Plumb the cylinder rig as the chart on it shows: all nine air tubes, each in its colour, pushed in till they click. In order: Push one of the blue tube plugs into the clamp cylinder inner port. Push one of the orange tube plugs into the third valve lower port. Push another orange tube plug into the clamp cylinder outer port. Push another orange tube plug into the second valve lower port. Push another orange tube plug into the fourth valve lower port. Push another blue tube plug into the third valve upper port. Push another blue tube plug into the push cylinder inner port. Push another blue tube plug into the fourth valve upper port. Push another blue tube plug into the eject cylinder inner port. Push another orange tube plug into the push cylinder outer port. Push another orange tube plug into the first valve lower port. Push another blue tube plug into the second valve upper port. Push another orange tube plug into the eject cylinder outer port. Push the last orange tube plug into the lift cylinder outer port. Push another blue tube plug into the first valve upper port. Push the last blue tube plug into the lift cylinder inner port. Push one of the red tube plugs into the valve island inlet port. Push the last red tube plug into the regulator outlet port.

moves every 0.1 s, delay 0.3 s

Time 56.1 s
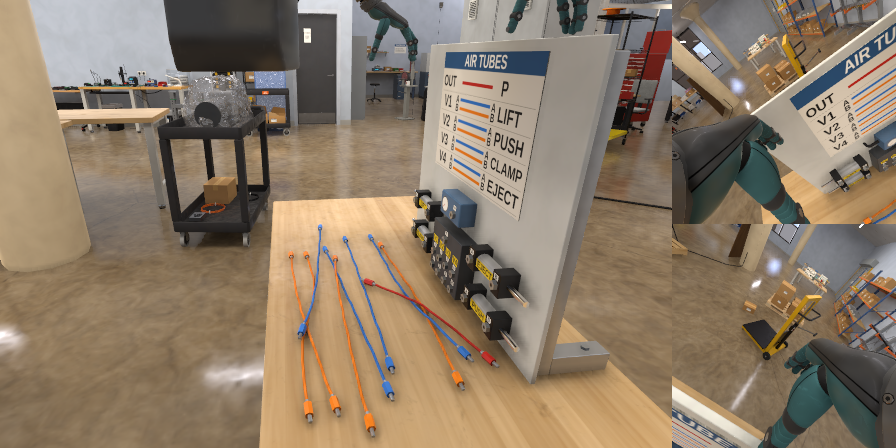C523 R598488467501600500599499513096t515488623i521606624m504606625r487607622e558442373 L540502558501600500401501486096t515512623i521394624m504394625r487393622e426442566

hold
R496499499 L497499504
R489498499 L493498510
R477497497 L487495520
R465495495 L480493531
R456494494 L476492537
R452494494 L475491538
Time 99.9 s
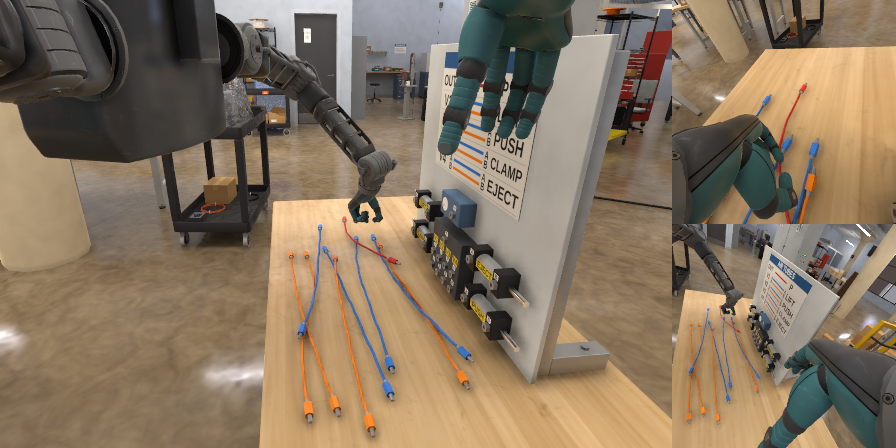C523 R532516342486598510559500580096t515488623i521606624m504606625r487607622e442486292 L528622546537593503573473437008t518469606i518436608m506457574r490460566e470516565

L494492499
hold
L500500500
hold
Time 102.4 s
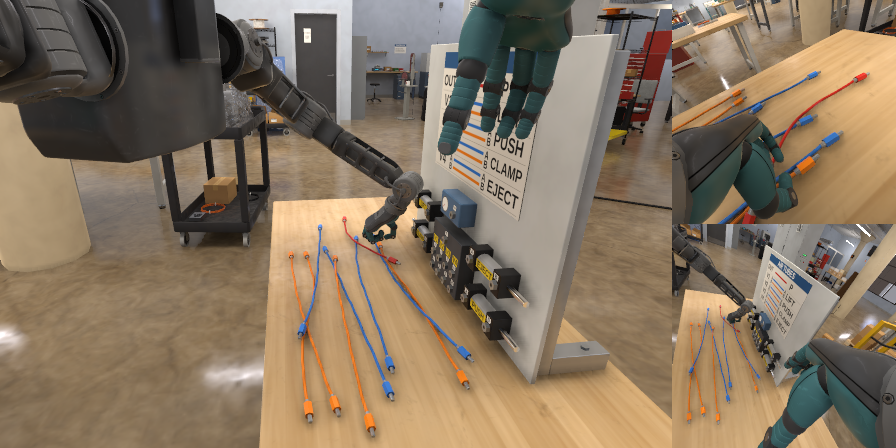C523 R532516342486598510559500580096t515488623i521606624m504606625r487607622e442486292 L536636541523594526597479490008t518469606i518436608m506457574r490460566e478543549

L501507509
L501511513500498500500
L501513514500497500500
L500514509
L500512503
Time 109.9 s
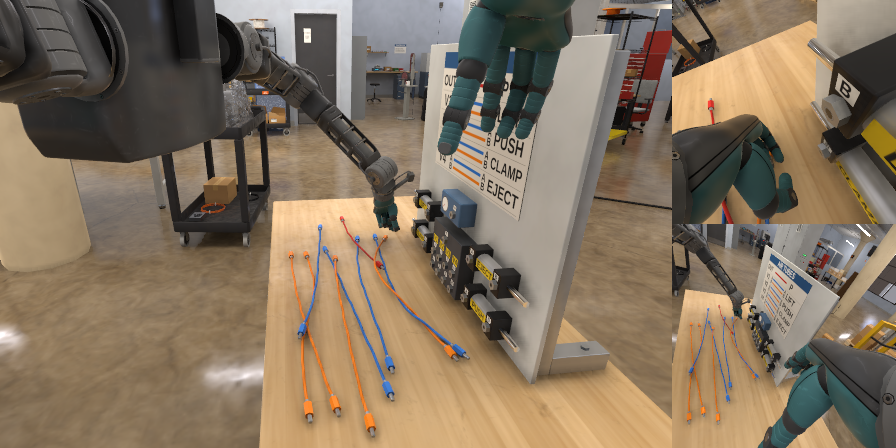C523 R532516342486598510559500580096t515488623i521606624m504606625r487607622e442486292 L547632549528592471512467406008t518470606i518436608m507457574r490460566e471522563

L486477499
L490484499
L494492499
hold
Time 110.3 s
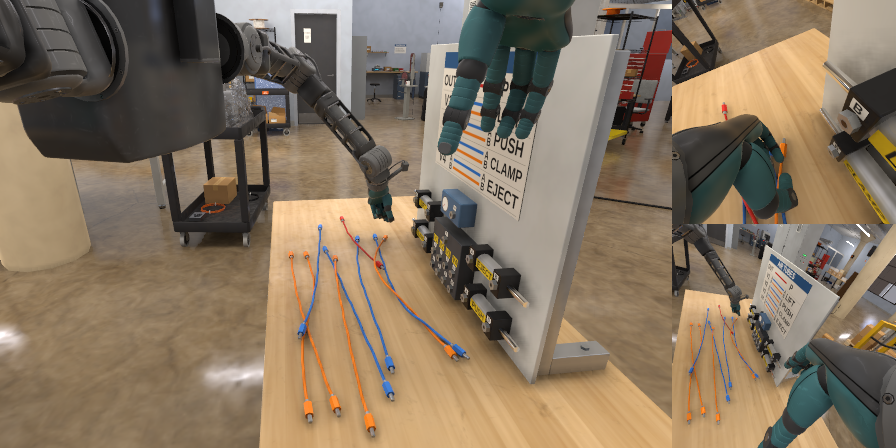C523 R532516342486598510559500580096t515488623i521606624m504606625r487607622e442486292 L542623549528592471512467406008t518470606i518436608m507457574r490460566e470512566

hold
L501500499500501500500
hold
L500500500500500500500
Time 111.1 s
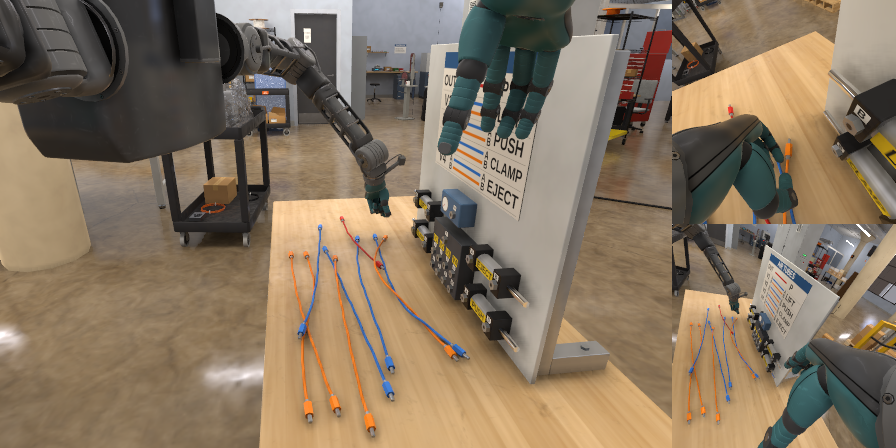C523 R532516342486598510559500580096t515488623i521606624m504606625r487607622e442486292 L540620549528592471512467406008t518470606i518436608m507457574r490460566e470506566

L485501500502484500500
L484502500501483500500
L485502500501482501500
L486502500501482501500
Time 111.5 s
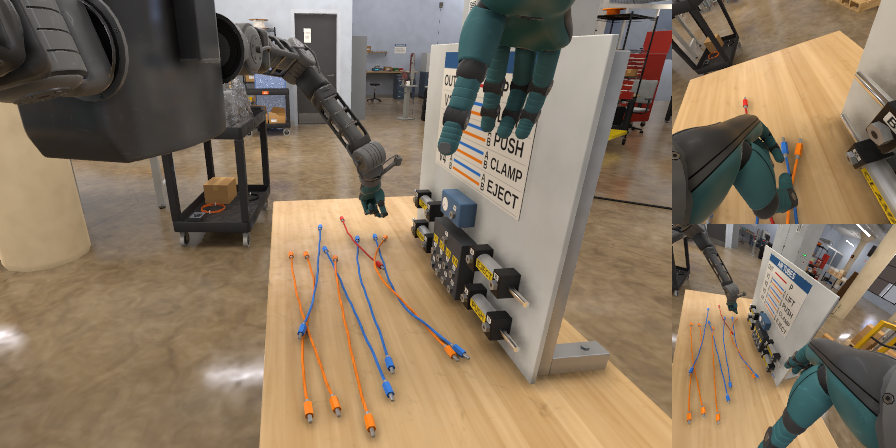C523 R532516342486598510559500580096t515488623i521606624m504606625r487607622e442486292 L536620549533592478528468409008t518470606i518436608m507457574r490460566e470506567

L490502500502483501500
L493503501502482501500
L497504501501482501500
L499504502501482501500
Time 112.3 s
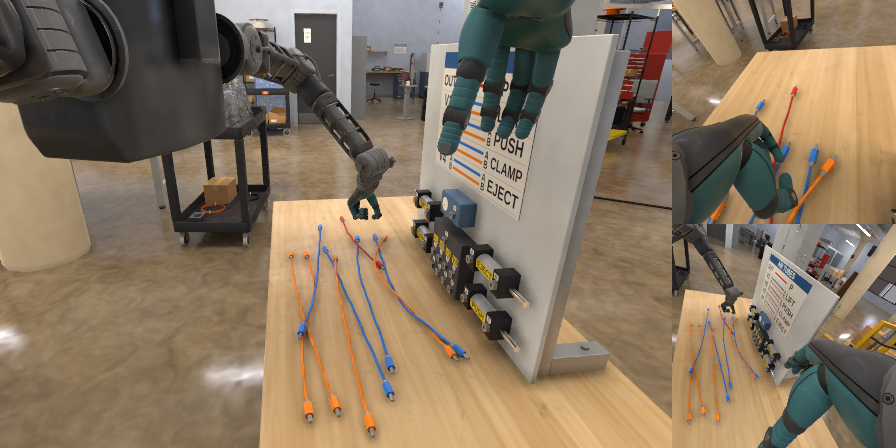C523 R532516342486598510559500580096t515488623i521606624m504606625r487607622e442486292 L528623551537593501571472435008t518470606i518436608m507457574r490460566e470512566

L501504502501482501500
L503504502501483501500
L505505502501483502500
L507505502501482502500
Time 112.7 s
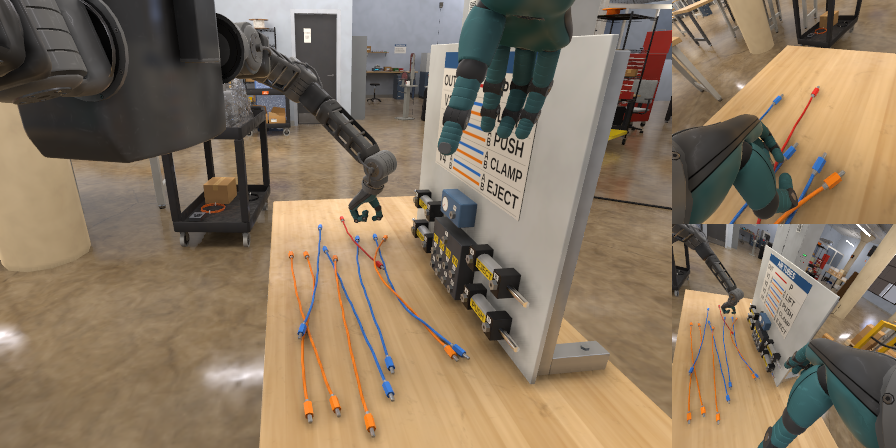C523 R532516342486598510559500580096t515488623i521606624m504606625r487607622e442486292 L528624552534593512586474456008t518470606i518436608m507457574r490460566e471518564

L507505503501482501500
L507504503501483501500
L507506503500484501500
L507509502500485501500
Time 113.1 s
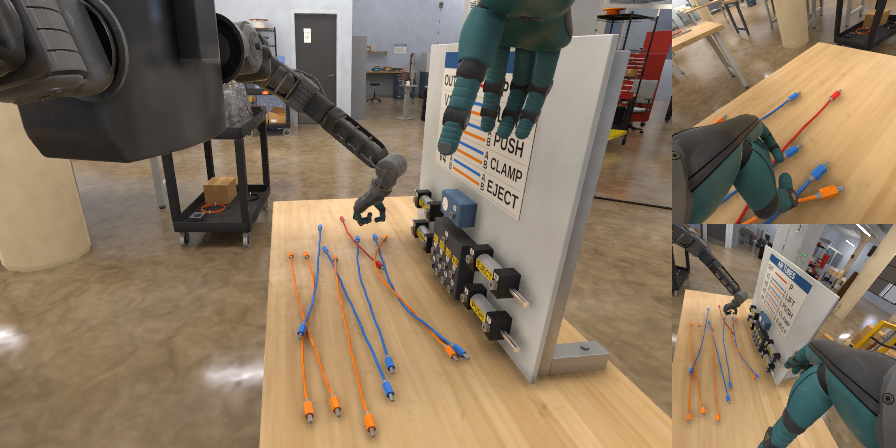C523 R532516342486598510559500580096t515488623i521606624m504606625r487607622e442486292 L530627553527594522595477480008t518470606i518436608m507457574r490460566e472526561

L505514502500489501500
L503517501501493501500
L501516500501496500500
L500512500
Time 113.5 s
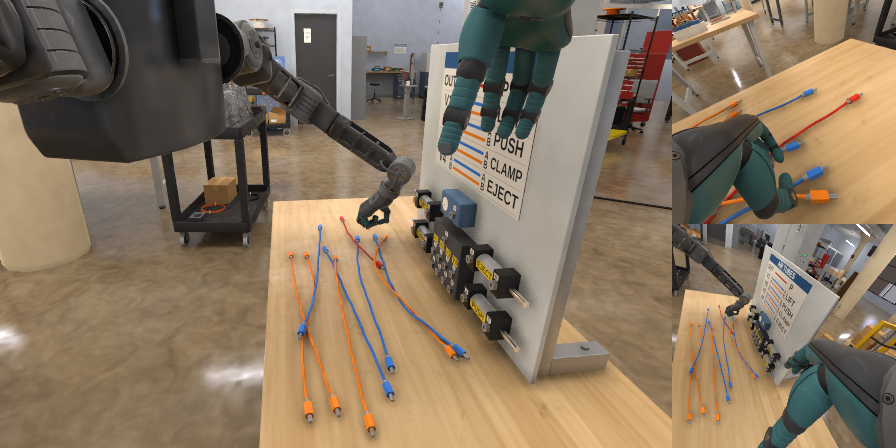C523 R532516342486598510559500580096t515488623i521606624m504606625r487607622e442486292 L532630554520594528598478503008t518470606i518436608m507457574r490460566e475533557

L500507501
hold
hold
hold
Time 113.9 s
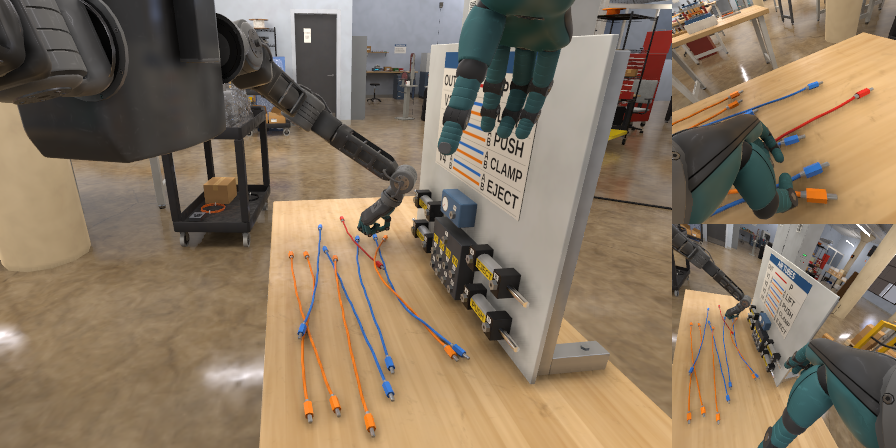C523 R532516342486598510559500580096t515488623i521606624m504606625r487607622e442486292 L533636555518594530597479508008t518470606i518436608m507457574r490460566e477538553

L500502506500501500500
L501506511500502500500
L502510516500503499500
L503513517501503499500
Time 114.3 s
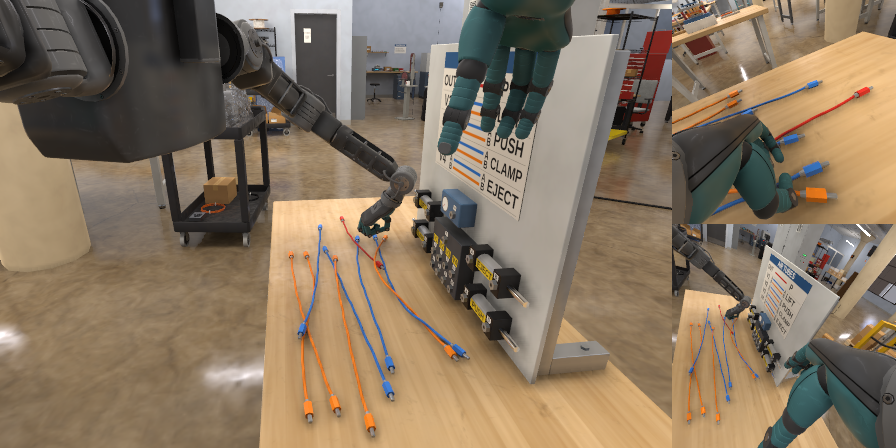C523 R532516342486598510559500580096t515488623i521606624m504606625r487607622e442486292 L533636555518594529597479507008t518470606i518436608m507457574r490460566e477539553

L502513512
L501512505500501500500
L500510501
L500507500
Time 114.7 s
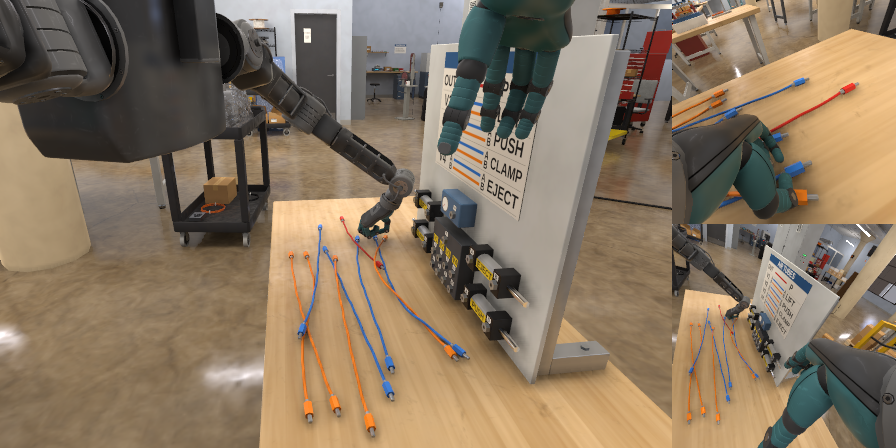C523 R532516342486598510559500580096t515488623i521606624m504606625r487607622e442486292 L534641562520593529597478503008t518470606i518436608m507457574r490460566e477540552

L500504500
hold
hold
Lt500497500i501503500
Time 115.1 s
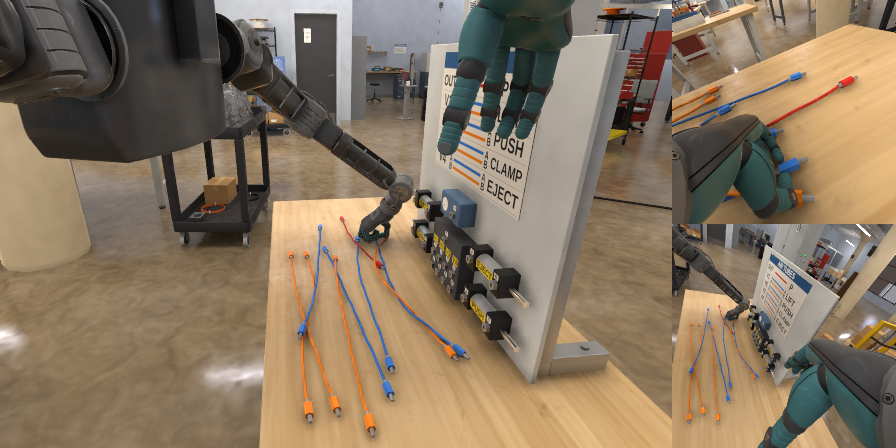C523 R532516342486598510559500580096t515488623i521606624m504606625r487607622e442486292 L534645562520594529598478503008t518470606i518436608m507457574r490460566e478543550

Lt500495500i501505500
hold
Li500505500
Lt500500499i500502499
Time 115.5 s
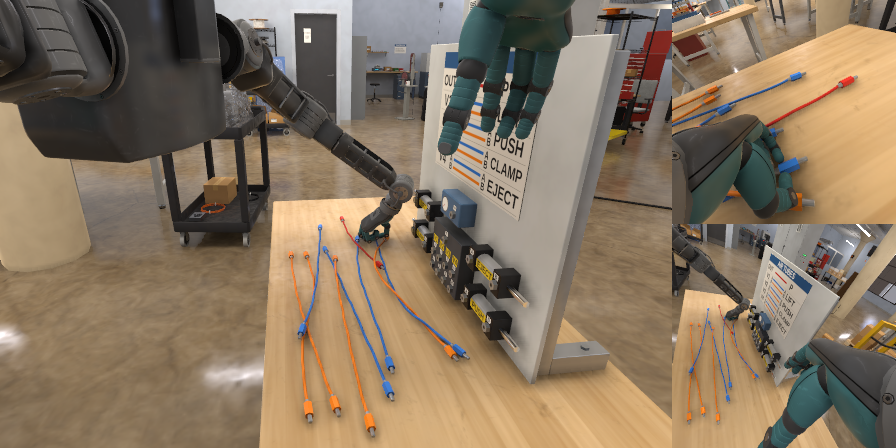C523 R532516342486598510559500580096t515488623i521606624m504606625r487607622e442486292 L534645562520594529598478503006t518469606i518438608m507457574r490460566e478543549

Lt501491494i502510494m500500498r500500498
Lt502482489i503516489m500500497r500500497
Lt503479487i504518488m500500497r500500497
Li503519489m500500497r500500497
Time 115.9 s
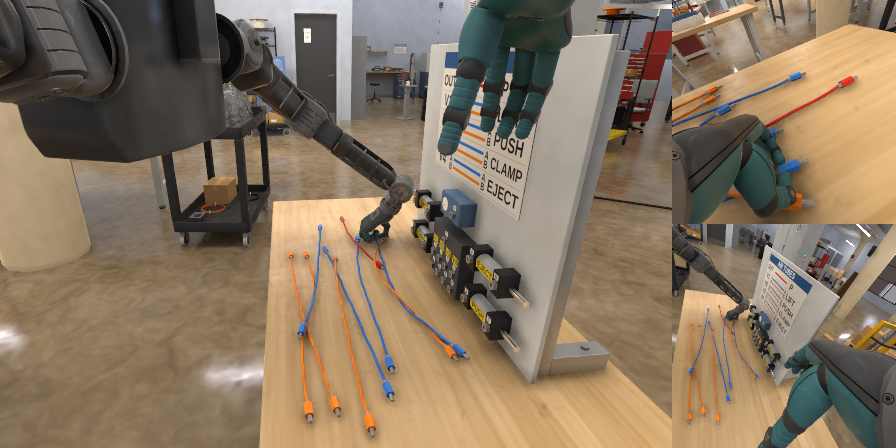C523 R532516342486598510559500580096t515488623i521606624m504606625r487607622e442486292 L534645562520594529598478503003t518467606i518441608m507457574r490460565e478543549

Lt502482489i502515493m500500497r500500497
Lt501486492i502510496m500500497
Lt500488493i501507497m500500497r500499497
Lm500500497
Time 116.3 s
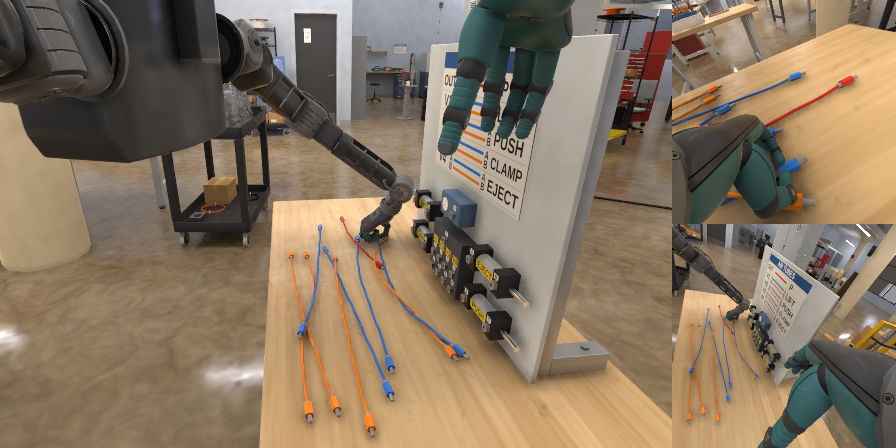C523 R532516342486598510559500580096t515488623i521606624m504606625r487607622e442486292 L534645562520594529598478503002t519467607i519443606m507457570r490460561e478543549

L500500500m500500497r500499497
L500497500
L500492500m500499497r500499498
L495485502500502500500
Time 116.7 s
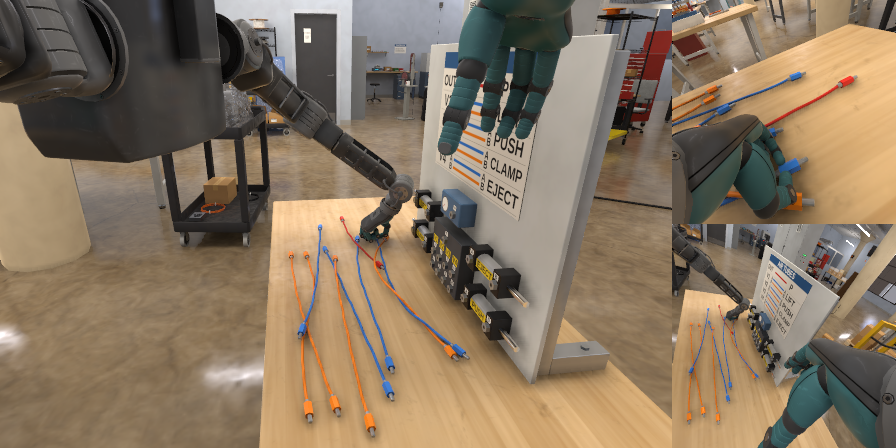C523 R532516342486598510559500580096t515488623i521606624m504606625r487607622e442486292 L534645562520594529598478503002t518467607i518443607m507457566r490459558e478543549

L488481503500505499500
L474483507500510499500t501487492i502509496m500499499r500499500
L462488511500515499500t501485490i502511494
L454491513499519499500t502482488i503513492
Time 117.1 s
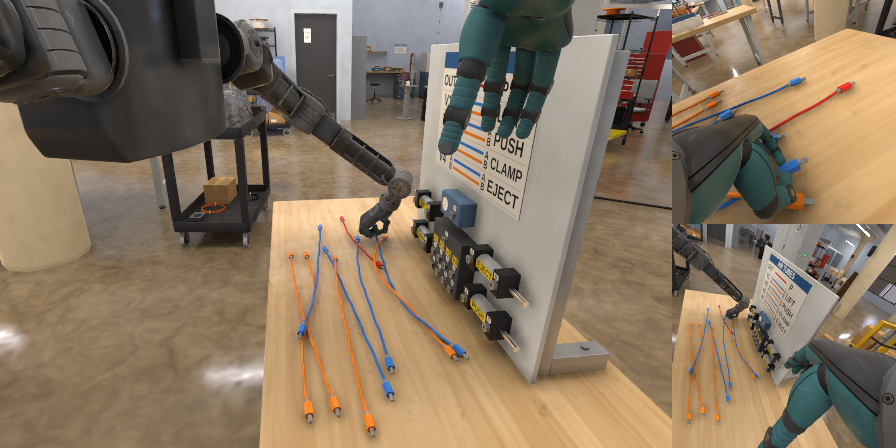C523 R532516342486599510559500580096t515488623i521606624m504606625r487607622e442486292 L533640563521593529597478501003t518467607i518442607m507456563r490458556e477540552

L450493513499521499500t502480487i503515491
L451493511499521499500t502478485i504517490
L455493509498521499500t502476483i504518488
L471491499498521499500
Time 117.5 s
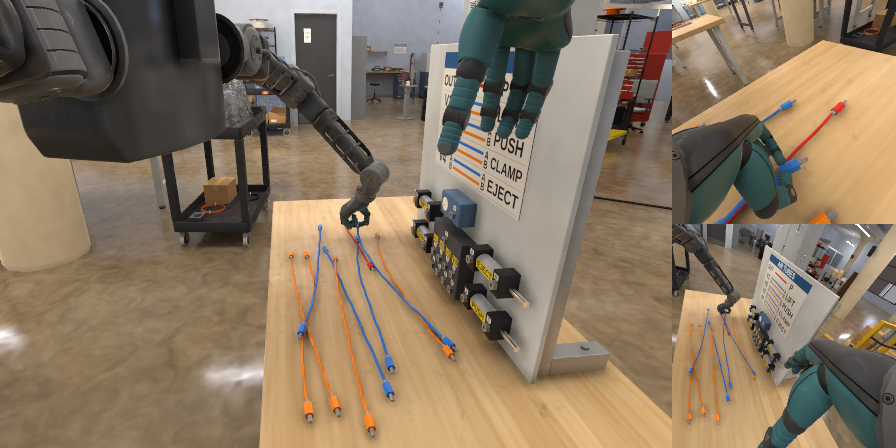C523 R531516342486598510559500580096t515488623i521606624m504606625r487607622e442486292 L516635567529593523594476477003t519467607i518443607m507455562r490457556e469523563

L490490487498521499500
L511489475499520500500t502477483i504518489
L526488467499520500500t501481487i503514493r500500499
L533487462498521499500t500486490i502510496m500500499
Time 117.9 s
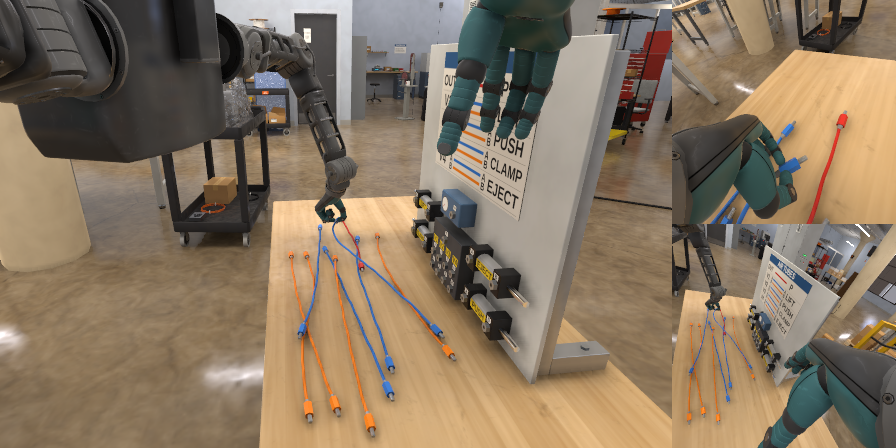C523 R531516342486598510559500580096t515488623i521606624m504606625r487607622e442486292 L501631568537592510582473449003t519467608i518442607m507455562r490457556e469503567

L534488461498521499500t500488492i502508497
L534490462498520499500
L533493462498520499500m500500501
L533498462498520499500
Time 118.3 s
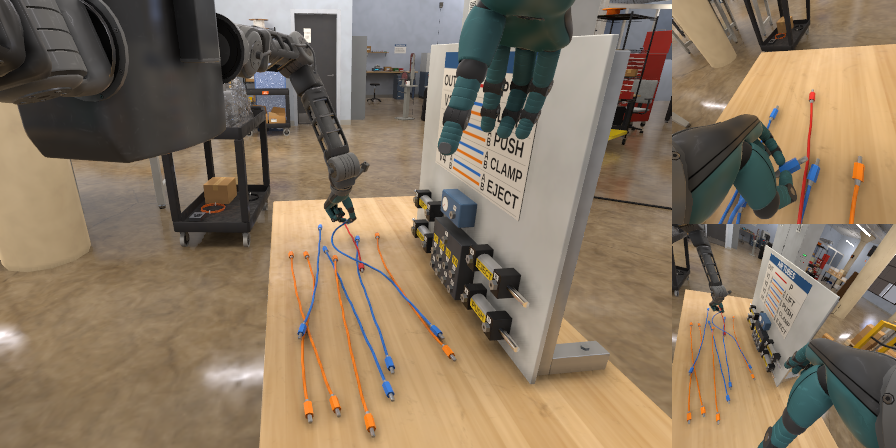C523 R532516342486598510559500580096t515488623i521606624m504606625r487607622e442486292 L512626553538592496562471427003t518467608i519442608m507455562r490457555e469502567

L533504463498520499500
L532508464499519499500
L531510466499518499500i500510494r500500501
L531511473499515499500
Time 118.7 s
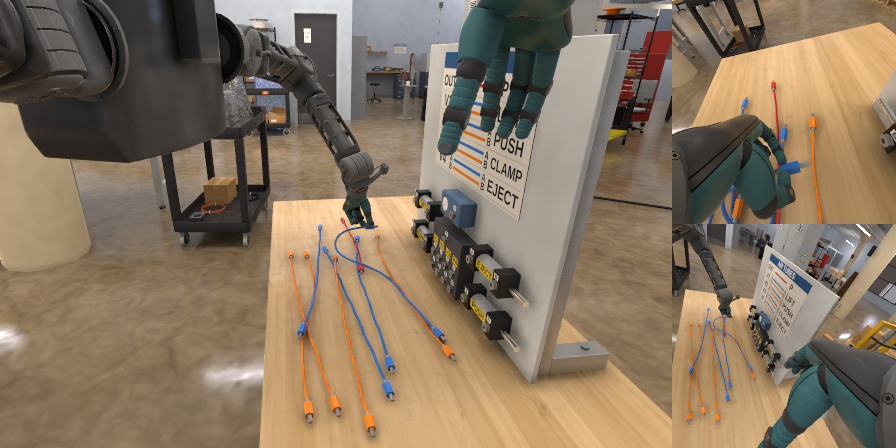C523 R532516342486598510559500580096t515488623i521606624m504606625r487607622e442486292 L526624536535592482538469413003t517466606i520441609m507455562r490457555e469511566

L530511483499511499500t503488493i502513491
L527510492499506499500t503485491i504516489
L524509499t503482490i504520486
L519508502
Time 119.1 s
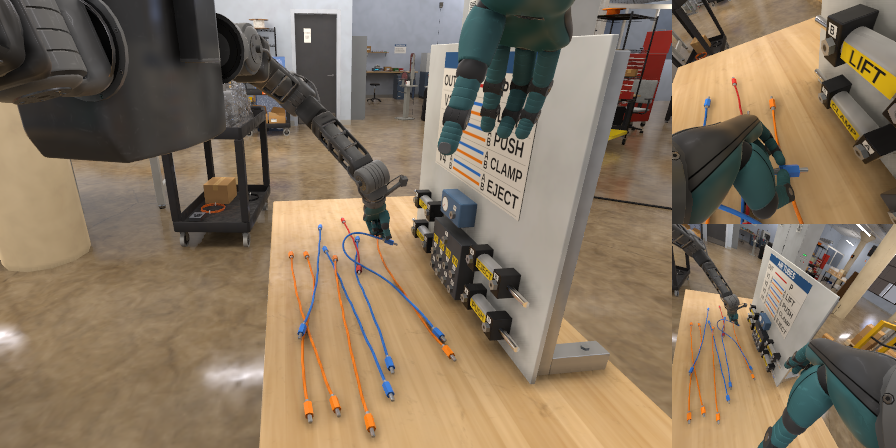C523 R532516342486599510559500580096t515488623i521606624m504606625r487607622e442486292 L540629523530591473515468407002t517465605i518441609m507455563r490457556e470528561

L513506502t502484492i504518488r500500499
L506503501t502487494i504515490m500500499
Lt502490496i503513492
hold
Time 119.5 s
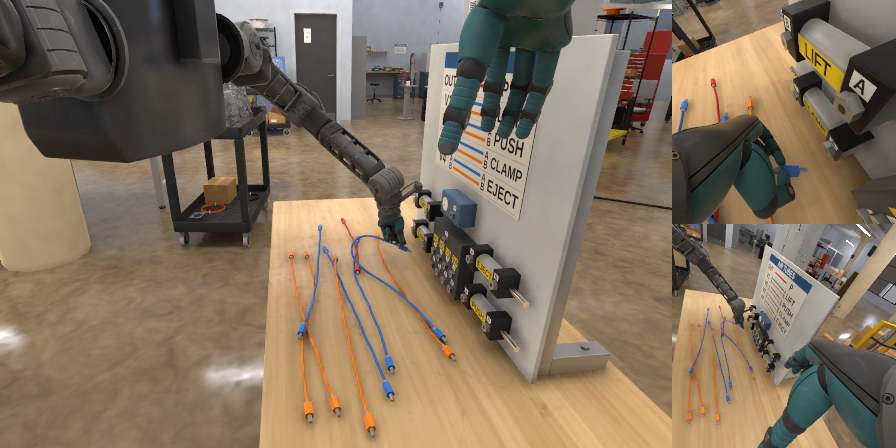C523 R532516342486599510559500580096t515488623i521606624m504606625r487607622e442486292 L549632522529591471512467406002t517465605i518441610m507455563r490457556e473536556

hold
hold
hold
hold
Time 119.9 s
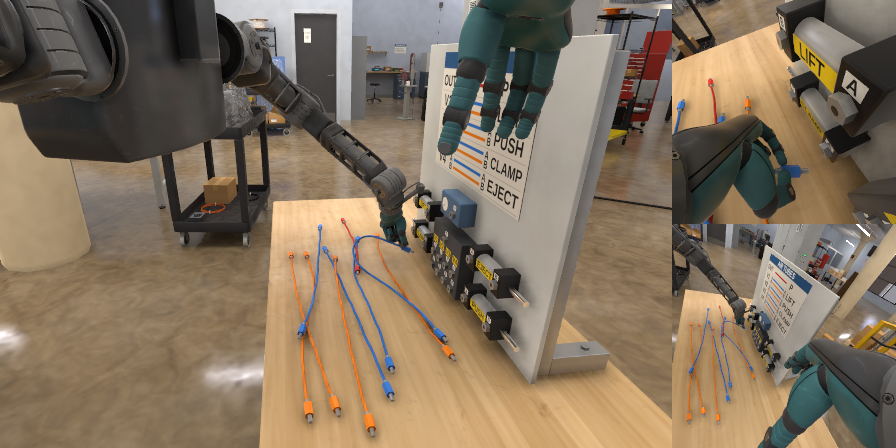C523 R532516342486598510559500580096t515488623i521606624m504606625r487607622e442486292 L550633522530591471512467406002t518465606i521442609m507455562r490457555e473537556

hold
hold
L500499500501497496500
L500499500501494492500
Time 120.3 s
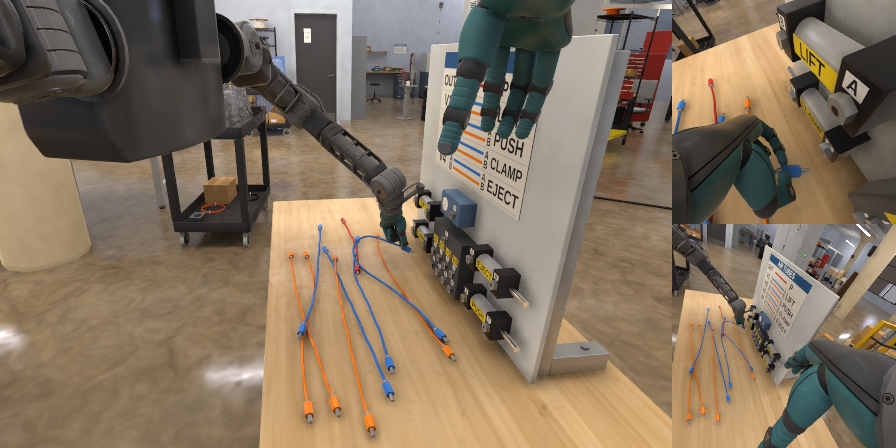C523 R532516342486598510559500580096t515488623i521606624m504606625r487607622e442486292 L550633522530591471512467406002t518466607i521442609m507455562r490457555e473537556

L500500500501493490500
L501499500502492489500
L500499499502491488500
L500499499502491488500
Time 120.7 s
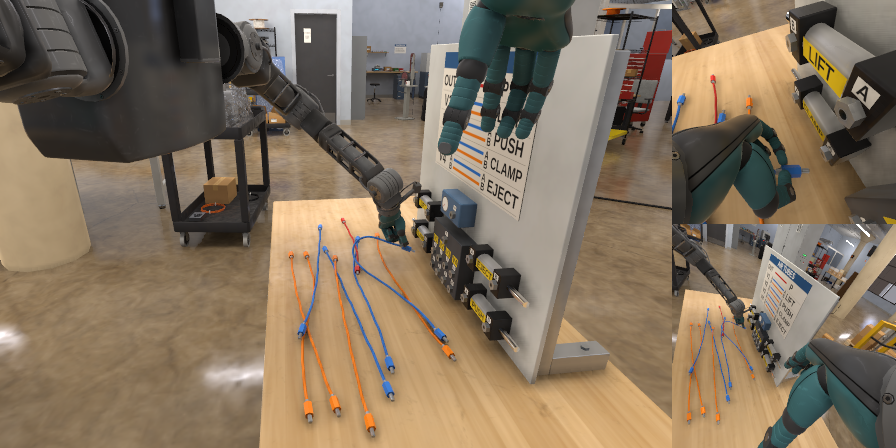C523 R532516342486598510559500580096t515488623i521606624m504606625r487607622e442486292 L551632522538589474514467407002t518466607i521442609m507455562r490457555e472537556

L500499500502493490500e501502498
L501500498502494492500e513493499
L501500498502494492500e524484499
L500499500502494493500t501487493i500513492m500500501r500500501e529479498
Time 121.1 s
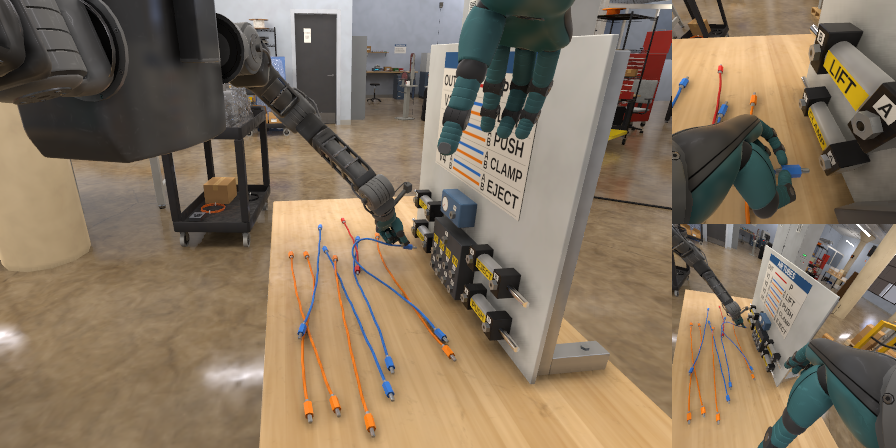C523 R531516342486598510559500580096t515488623i521606624m504606625r487607622e442486292 L551632522556581483520467408002t518466607i521442609m507455562r490457555e470539555

L499500501502495494500t501485491i500515490e529480496
L499500501502496495500t502484491e524485495
L499500501501497497500t502487493i502513492
hold
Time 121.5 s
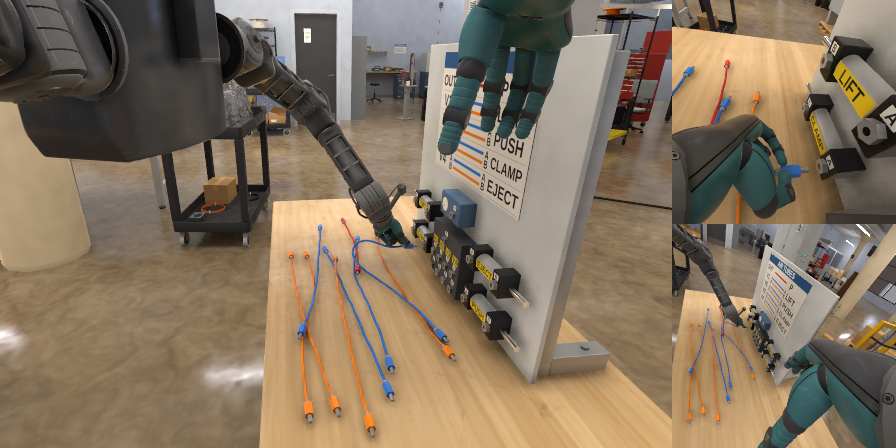C523 R532516342486598510559500580096t515488623i521606624m504606625r487607622e442486292 L552631522566575490524467409002t517466607i519442609m507455562r490457555e479534555

Lt502488493i501512492
hold
hold
hold
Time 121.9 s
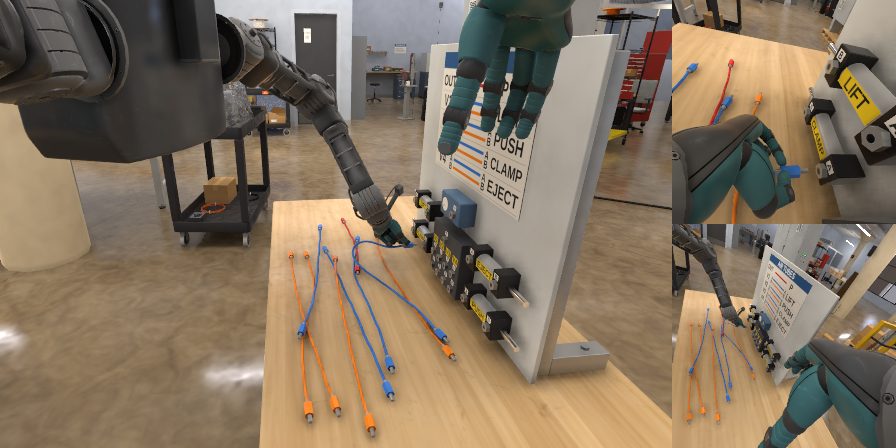C523 R532516342486598510559500580096t515488623i521606624m504606625r487607622e442487292 L552631523569572493525467409002t517466607i519442609m507455563r490457556e485530554

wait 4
L504500501500501500500
L507499501500502500500
L509499501500502500500
L508499501
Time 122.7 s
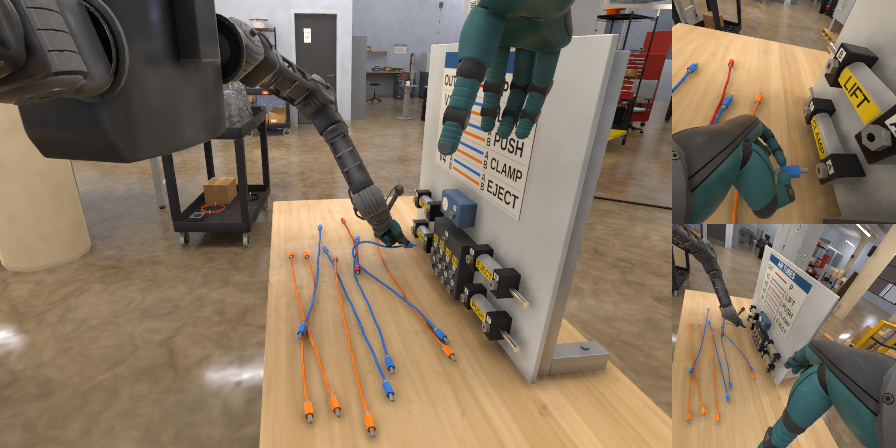C523 R532516342486598510559500580096t515488623i521606624m504606625r487607622e442487292 L552631522569572493525467409002t517466607i519442609m507455563r490457556e485530554

L507499501
L506500501
L505500500500501499500
L504499500
